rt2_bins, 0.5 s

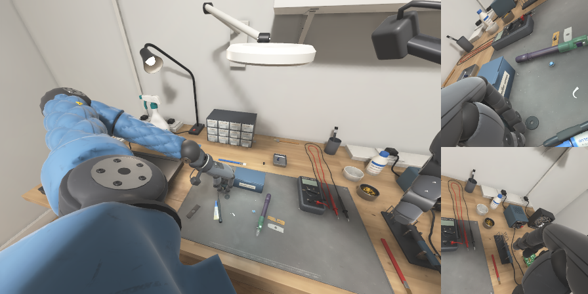R 426 73 352, 0 0 -100, 100 0 0, 96, tips 17 -13 122, 29 106 124, 6 107 125, -18 107 121. L 354 435 17, 3 0 -100, -97 25 -3, 0, tips 15 -39 123, 24 -52 125, 6 -44 68, -13 -40 60. Camera 145 79 508, 39 72 -58, 88 -48 0

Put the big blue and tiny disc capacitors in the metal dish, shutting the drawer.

0 128 128 128 128 128 128 0 128 128 128 128 128 128 128 128 128 128 128 128 128 128 145 129 130 128 255 128 128 128 128 128 128 128 128 125 128 127 126
